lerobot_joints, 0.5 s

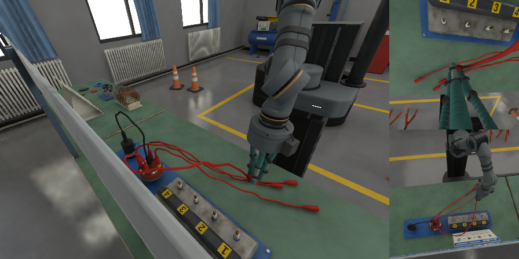R joints 17 -40 34 104 -19 47 -33, 572 82 176, 6 -6 -100, 75 -66 8, 19. Torso joints 801. Base. Camera 938 231 619, -55 -61 -57, -71 70 -7
{"j1.pos": 17.2, "j2.pos": -40.0, "j3.pos": 33.6, "j4.pos": 103.8, "j5.pos": -19.1, "j6.pos": 47.4, "j7.pos": -33.1, "grip.pos": 15, "t1.pos": 801.2, "forward.pos": 0.0, "left.pos": 0.0, "turn_left.pos": 0.0}

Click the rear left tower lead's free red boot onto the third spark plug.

{"j1.pos": 23.9, "j2.pos": -52.7, "j3.pos": 32.8, "j4.pos": 112.4, "j5.pos": -58.9, "j6.pos": 37.5, "j7.pos": 8.4, "grip.pos": 0, "t1.pos": 801.9, "forward.pos": 0.0, "left.pos": -0.1, "turn_left.pos": 0.0}
